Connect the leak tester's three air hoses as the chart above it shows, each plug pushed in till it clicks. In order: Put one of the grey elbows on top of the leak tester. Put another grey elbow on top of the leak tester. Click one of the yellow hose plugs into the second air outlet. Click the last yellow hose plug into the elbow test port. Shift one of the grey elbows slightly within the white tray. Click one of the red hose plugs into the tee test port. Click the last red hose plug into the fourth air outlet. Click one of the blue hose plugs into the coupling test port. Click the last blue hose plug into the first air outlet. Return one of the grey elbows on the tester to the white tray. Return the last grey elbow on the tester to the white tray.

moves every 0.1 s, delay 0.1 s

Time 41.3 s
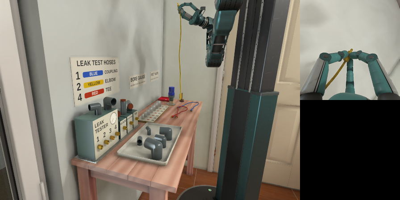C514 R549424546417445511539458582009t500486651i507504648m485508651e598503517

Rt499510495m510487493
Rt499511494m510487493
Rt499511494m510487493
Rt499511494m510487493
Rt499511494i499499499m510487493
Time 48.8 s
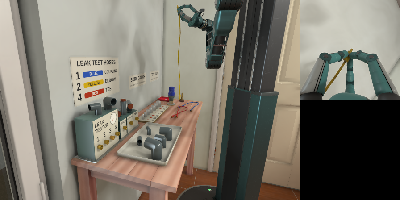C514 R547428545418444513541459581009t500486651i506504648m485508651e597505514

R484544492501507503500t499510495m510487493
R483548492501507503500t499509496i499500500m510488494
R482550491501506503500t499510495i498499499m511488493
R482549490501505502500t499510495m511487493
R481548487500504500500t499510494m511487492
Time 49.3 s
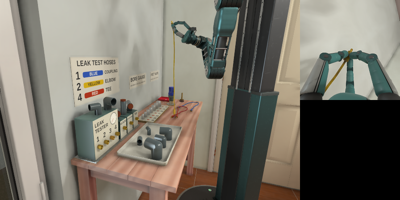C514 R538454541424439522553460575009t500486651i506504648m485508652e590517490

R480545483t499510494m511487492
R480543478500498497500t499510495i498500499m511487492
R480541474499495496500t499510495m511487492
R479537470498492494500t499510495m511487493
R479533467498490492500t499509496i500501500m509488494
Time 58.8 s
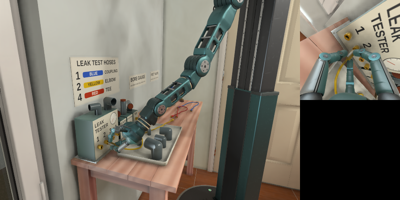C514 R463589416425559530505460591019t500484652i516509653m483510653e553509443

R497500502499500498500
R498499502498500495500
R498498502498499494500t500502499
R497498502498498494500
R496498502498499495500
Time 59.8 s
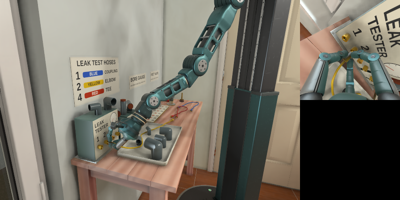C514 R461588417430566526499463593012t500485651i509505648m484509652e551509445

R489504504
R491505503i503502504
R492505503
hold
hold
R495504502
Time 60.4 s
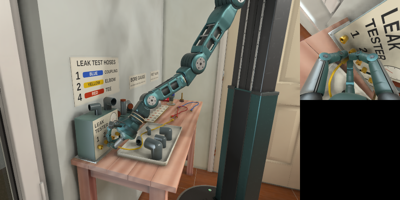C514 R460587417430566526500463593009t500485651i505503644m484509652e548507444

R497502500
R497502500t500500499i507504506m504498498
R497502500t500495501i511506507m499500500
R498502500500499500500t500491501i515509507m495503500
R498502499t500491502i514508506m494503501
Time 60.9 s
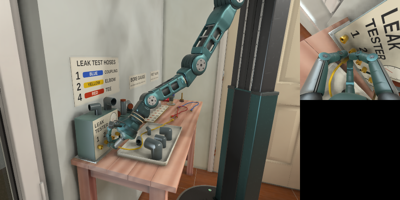C514 R460587417430566527500463593012t500484651i507504647m484509652e549508444

R499500499t500495501i514508505m494503501
R499499499i515509506m497502500
Ri515509506m499500500
Ri516509506
Ri516509506
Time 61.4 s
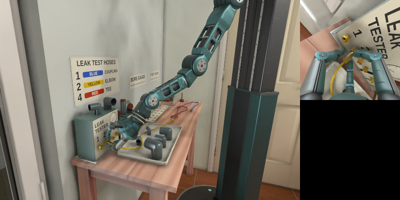C514 R461588417430567526499463593028t500476653i515509649m478513652e550508445

Ri517510506
R496499501t500502500i513508506
R498500501500500502500t500502499i505503503m502499499
R502502500501499504500t500508497i496498499m509495496
R506503500502497505500t500514494i487492494m517490492
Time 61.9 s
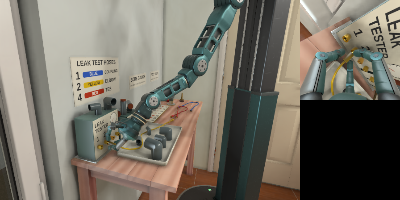C514 R461588416429566526499462593028t500477653i517510650m479512652e551509445

R510504499502497505500t500517492i481489489m520488489
R512504497501497504500t500510495i486492492m514492492
R513505496501497504500t500502499i495497497m505497498
R507502497t500498501i500500499m500500501
Rt500498501i501500500m499500501
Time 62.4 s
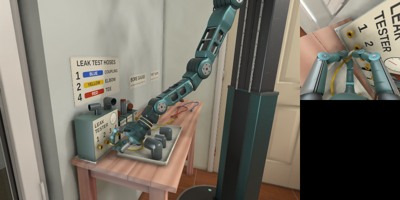C514 R466590416423559524498460591014t500485649i513507649m486508649e557512446

R500501500500500500500
Rt500502500i499499500m503498499
Rt500509496i490494495m511493494
Rt500512495i487492493m514492492
R499499500
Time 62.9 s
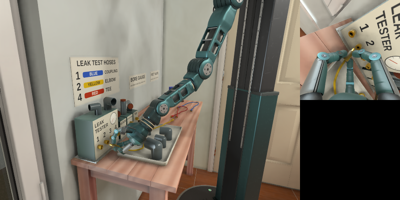C514 R466590415422558524497459591015t500484650i513508650m486508650e557512446

R497499502t500514493i484490489m516491490
R496498502500501498500t500516492i481489487m519489488
R498497500499502497500t500516491i480488486m519489487
R498495499498503496500t500517491m519489487
R498495499498503494500i480488485m520488487
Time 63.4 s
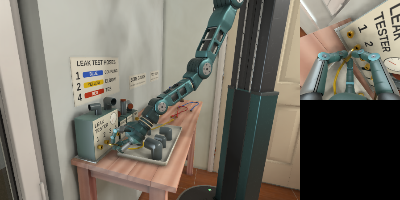C514 R465589416424560524498460592012t500485650i512507650m487507649e557512446

R498495499498503494500t500518490i479487484m520488486
R499496499498503495500i478487484m521488486
R499498500t500519489i478486483m521488485
Ri477486482m522487484
Rt500520489i477486481
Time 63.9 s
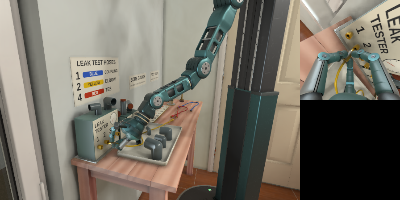C514 R465588415430567526499463593012t500485650i512507650m488507649e555511446

Rt500520488i476485480m523487483
Rt500521488i476485480m524486483
R500499500500502499500t500521487i475484479m524486482
R500499500500505499500t500522487i475484478m525485482
R499499500499507499500i474484478m525485481
R499499500499508498500i474483477
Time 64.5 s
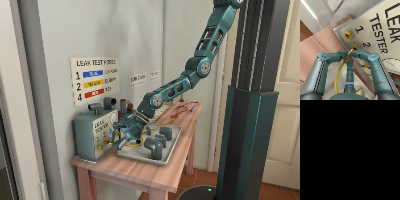C514 R465587416432568528502463593012t500485650i511507650m488507649e555511445

R497498500499506498500i474483477
R496499501500503499500i474483477
R494499502i474483477
R494500503i474483477
R496500502i474483477m525485481
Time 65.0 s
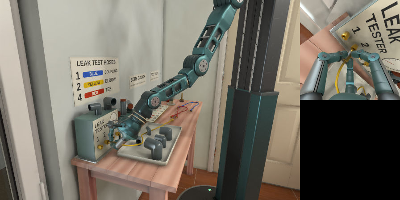C514 R463587416436569533509464593012t500485650i511507650m488507649e551508443

R497499501i474483477m525485481
Ri474483477m525485481
Ri474483477m525485481
Rt500523486i474483476m525485481
R496499501i474483476m525485481
R493499502i474483476m525485481
R491499503i474482476m525485481
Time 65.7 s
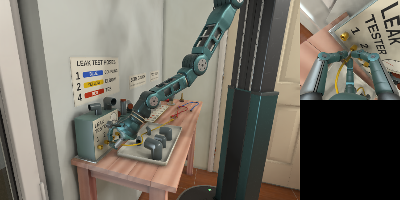C514 R462587417436570533509464593011t500485650i511506650m488507649e550508443

R490499503t500522487i474483477m525485481
R490499503i474482476m525485481
Ri475483477m525485482
Ri475483477m525485482
Ri475482477m525485482
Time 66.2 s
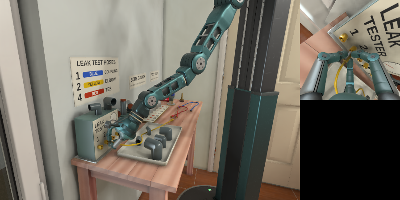C514 R461587417437570533509464593011t500485649i511506650m488507649e548506442

Ri475482477m525485482
Ri475482477m525485482
Ri475482477m525484482
Ri475482476m524484482
Ri475482476m524484482
Ri475482476m524484482
Ri475482476m524484482
Ri475482476m524484482
Ri475482476m524484482
R492498503i475482476m524484482
R490498503i475482476m524484483
R488498504i475482476m524484482
R486498505i475482476m524484482
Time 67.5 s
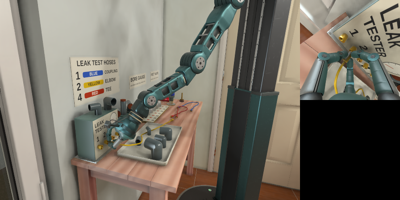C514 R461587417437570533509464593011t500485649i511506649m488507649e547506442

Ri474485479m526485480
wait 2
R486498505
R484497506
R482497506
R481497507
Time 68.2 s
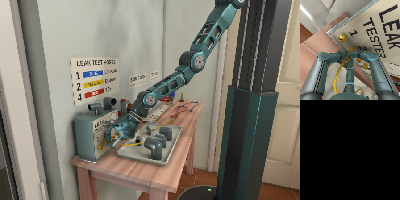C514 R460587417437570533508464593010t500485650i510506649m488507648e545505441

hold
hold
R481498507498501504500
R495503501500500499500
hold
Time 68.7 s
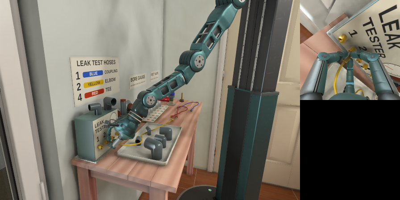C514 R460587417436570532509465593010t500485650i510506649m488507648e545505442

hold
R494503503
hold
hold
hold
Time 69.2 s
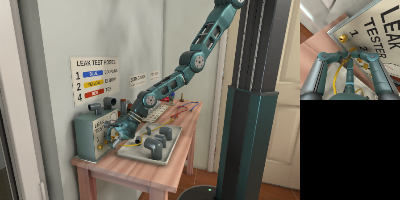C514 R460587417437570533508464593010t500485650i510506649m488507648e546505441

hold
hold
hold
hold
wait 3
R494502503
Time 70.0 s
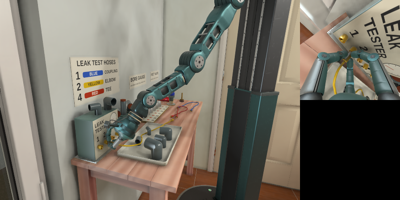C514 R460587417437570533508464593010t500485650i510506649m488507648e546505441

hold
hold
hold
hold
hold
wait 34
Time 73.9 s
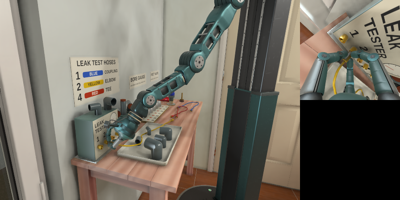C514 R460587417437571533508464593010t500485650i510506649m488507648e546505441

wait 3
R494502503499500502500
R495502504497501505500
R495501504496501508500
R496500504495501509500t500523486i475485478m525486482
R495500504495501508500
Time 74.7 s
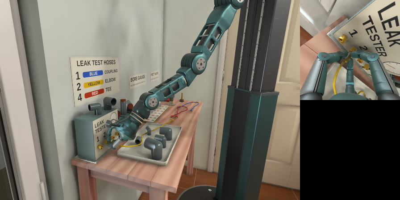C514 R460588417433567531510467594010t500485650i510506649m489507648e549507443

R494499505496501507500
R492498505
R489496506
R486495507
R485495507
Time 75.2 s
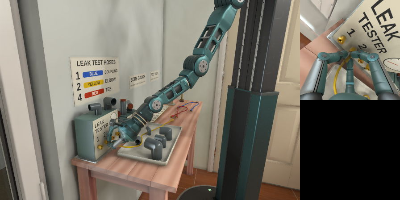C514 R460588417428563527513474596010t500485650i510506649m488507648e551509445

R484495507
hold
hold
R485493507
R486491508
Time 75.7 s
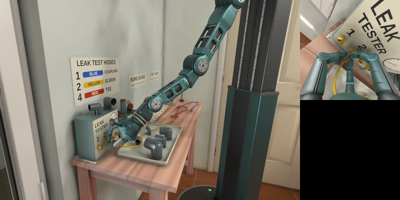C514 R460588417428564527513473596009t500485649i509505649m489507647e550508445

hold
hold
hold
R485492509500499503500
R485493509499497502500
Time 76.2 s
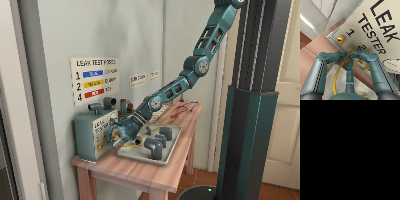C514 R460588417428564527512473596009t500484649i509505649m489507647e552509445

R484493509499496501500
R484494509499496501500
R484494509500497502500
R483495508500499502500
R483495507500500502500
